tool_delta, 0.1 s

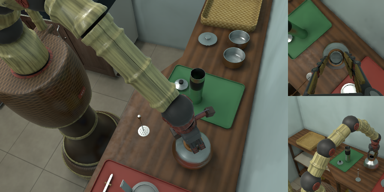R 77 775 297, 21 97 9, 40 0 -92, 61. Base. Camera 930, -11 84 53, 99 13 0

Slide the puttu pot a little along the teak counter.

R500499501499500500478 B500500500
